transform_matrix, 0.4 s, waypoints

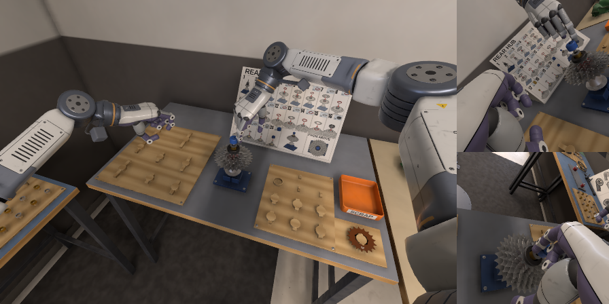R 596 -236 188, 0 0 -100, -35 94 0, 46, tips 15 5 124, 15 87 125, 7 43 74, -10 41 66, -21 40 59. L 660 13 197, 10 -40 -91, -23 88 -41, 16, tips 17 -25 106, 17 -69 108, 6 -43 74, -10 -40 66, -21 -39 60. Base. Head -17 43. Camera 129 -24 592, 70 -21 -69, -29 -96 0
right matrix: -0.935 -0.353 0.002 0.596 -0.353 0.935 0.000 -0.236 -0.002 -0.001 -1.000 0.188; gripper: 0.046; thumb: 0.015 0.005 0.124; index: 0.015 0.087 0.125; middle: 0.007 0.043 0.074; ring: -0.010 0.041 0.066; little: -0.021 0.040 0.059
left matrix: -0.967 -0.233 0.101 0.660 -0.254 0.882 -0.397 0.013 0.003 -0.409 -0.912 0.197; gripper: 0.016; thumb: 0.017 -0.025 0.106; index: 0.017 -0.069 0.108; middle: 0.006 -0.043 0.074; ring: -0.010 -0.040 0.066; little: -0.021 -0.039 0.060
base: 0.000 0.000 0.000
head: -0.298 0.755

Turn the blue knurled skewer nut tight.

right matrix: -0.935 -0.354 0.001 0.600 -0.354 0.935 0.001 -0.218 -0.002 0.001 -1.000 0.189; thumb: 0.015 0.004 0.124; index: 0.015 0.089 0.125; middle: 0.007 0.044 0.074; little: -0.022 0.040 0.058
left matrix: -0.967 -0.233 0.103 0.660 -0.255 0.883 -0.395 0.013 0.001 -0.408 -0.913 0.197; index: 0.017 -0.069 0.107; little: -0.021 -0.039 0.059
head: -0.295 0.755
